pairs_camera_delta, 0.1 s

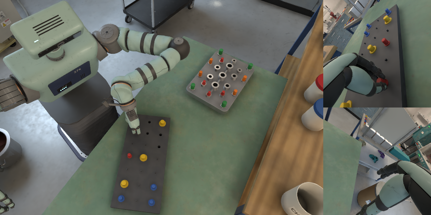R -380 193 548, -1 51 86, 51 74 -44, 81, tips 13 -10 103, 18 89 104, 3 90 105. L -115 94 954, -1 51 86, -49 -75 44, 5, tips 13 -31 104, 20 -48 105, 6 -49 105. Base. Camera 908, 1 -51 -86

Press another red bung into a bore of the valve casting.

R: position x=+0 y=+0 z=+0 thumb thumb_x=+0 thumb_y=+0 thumb_z=+0 | L: position x=+0 y=-2 z=-3 grip=-5 thumb thumb_x=+1 thumb_y=-13 thumb_z=-4 index index_x=-1 index_y=+7 index_z=-3 middle middle_x=+0 middle_y=+6 middle_z=-3 | base forward=+0 left=+0 turn_left=+0.0
